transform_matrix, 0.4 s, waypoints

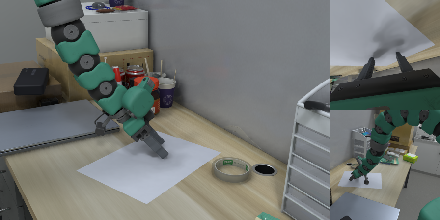R 666 275 17, 61 25 -75, -38 93 0, 60. Camera 885 -623 472, -21 91 -36, 97 24 3
matrix: -0.697 -0.380 0.608 0.666 -0.287 0.925 0.249 0.275 -0.657 -0.001 -0.754 0.017; gripper: 0.060

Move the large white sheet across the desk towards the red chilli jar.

matrix: -0.689 -0.407 0.600 0.693 -0.307 0.914 0.267 0.309 -0.656 0.000 -0.755 0.014
